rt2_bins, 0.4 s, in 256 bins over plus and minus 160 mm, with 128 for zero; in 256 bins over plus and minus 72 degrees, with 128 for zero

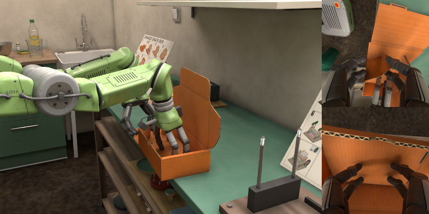R 586 -38 21, 21 2 -98, -10 100 0, 66, tips 19 -38 146, 18 43 145, -18 37 146, -18 -37 146. L 534 106 43, 5 -47 -88, 99 10 1, 44, tips 18 30 147, 18 -30 147, -18 -30 146, -18 30 147. Base. Camera 206 -845 470, 37 87 -32, 92 -39 -1

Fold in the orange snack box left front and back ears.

0 128 128 128 128 128 128 120 128 128 128 128 128 128 128 129 128 128 128 128 129 114 128 128 128 128 93 128 147 128 128 113 128 128 110 128 128 142 128 128 128 128
